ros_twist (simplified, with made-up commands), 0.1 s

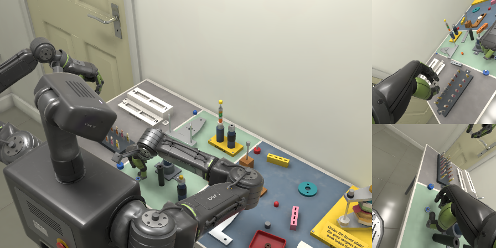R 344 151 834, 0 -1 -100, 36 93 -1, 17, tips 17 25 107, 17 69 108, 6 43 74, -10 40 67, -21 39 60. L 405 398 1000, 6 -4 -100, -88 46 -7, 10, tips 15 -34 124, 24 -58 125, 6 -60 126, -10 -43 56, -22 -42 51. Base. Camera -405 -712 1926, 59 51 -62, 63 -77 -3

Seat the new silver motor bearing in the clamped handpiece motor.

right_twist: {linear: {x: 0.000, y: 0.000, z: 0.000}, angular: {x: 0.00, y: 0.00, z: 0.00}}
right_gripper: {position: 0.017}
right_thumb: {thumb_x: 0.000, thumb_y: 0.000, thumb_z: 0.000}
right_index: {index_x: 0.000, index_y: 0.000, index_z: 0.000}
right_middle: {middle_x: 0.000, middle_y: 0.000, middle_z: 0.000}
right_ring: {ring_x: 0.000, ring_y: 0.000, ring_z: 0.000}
right_little: {little_x: 0.000, little_y: 0.000, little_z: 0.000}
left_twist: {linear: {x: 0.000, y: 0.000, z: 0.000}, angular: {x: 0.00, y: 0.00, z: 0.00}}
left_gripper: {position: 0.000}
left_thumb: {thumb_x: 0.000, thumb_y: 0.000, thumb_z: 0.000}
left_index: {index_x: 0.000, index_y: 0.000, index_z: 0.000}
left_middle: {middle_x: 0.000, middle_y: 0.000, middle_z: 0.000}
left_ring: {ring_x: 0.000, ring_y: 0.000, ring_z: 0.000}
left_little: {little_x: 0.000, little_y: 0.000, little_z: 0.000}
cmd_vel: {linear: {x: 0.000, y: 0.000}, angular: {z: 0.00}}
